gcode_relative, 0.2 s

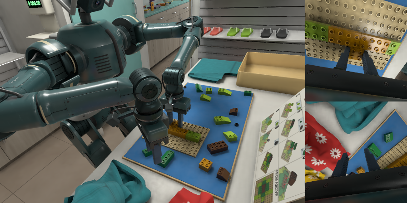R 449 -254 143, 1 0 -100, -79 61 0, 40. L 392 3 38, 1 0 -100, -100 2 -1, 32. Base. Camera 668 -559 543, -47 70 -53, 86 51 -9

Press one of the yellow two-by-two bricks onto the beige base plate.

T2 G91 G1 X0.0 Y0.0 Z0.0 A0.0 B0.0 C0.0 S40.4
